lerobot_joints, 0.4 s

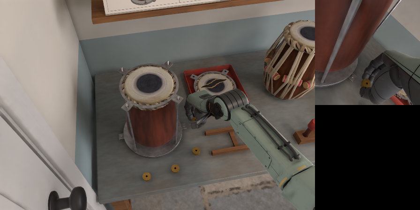R joints -25 2 81 -2 -47 3, 541 227 46, 0 0 -100, 92 38 0, 19, tips 20 37 148, 30 75 149, 8 75 149, -14 49 72. Torso joints 760. Base. Camera 32 329 795, 61 4 -79, 2 -100 -3
{"j1.pos": -24.7, "j2.pos": 2.5, "j3.pos": 81.2, "j4.pos": -2.0, "j5.pos": -46.6, "j6.pos": 3.0, "grip.pos": 16, "thumb_x.pos": 19.9, "thumb_y.pos": 37.0, "thumb_z.pos": 147.9, "index_x.pos": 30.4, "index_y.pos": 74.5, "index_z.pos": 149.2, "middle_x.pos": 8.3, "middle_y.pos": 74.8, "middle_z.pos": 149.1, "ring_x.pos": -13.5, "ring_y.pos": 49.1, "ring_z.pos": 72.3, "t1.pos": 760.0, "forward.pos": 0.0, "left.pos": 0.0, "turn_left.pos": 0.0}

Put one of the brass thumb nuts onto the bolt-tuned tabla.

{"j1.pos": -21.0, "j2.pos": 4.1, "j3.pos": 89.9, "j4.pos": 9.0, "j5.pos": -58.0, "j6.pos": -14.8, "grip.pos": 3, "thumb_x.pos": 20.9, "thumb_y.pos": 52.3, "thumb_z.pos": 143.5, "index_x.pos": 29.4, "index_y.pos": 66.7, "index_z.pos": 147.1, "middle_x.pos": 7.7, "middle_y.pos": 66.9, "middle_z.pos": 146.2, "ring_x.pos": -13.5, "ring_y.pos": 50.4, "ring_z.pos": 68.3, "t1.pos": 760.0, "forward.pos": 0.0, "left.pos": 0.0, "turn_left.pos": 0.0}
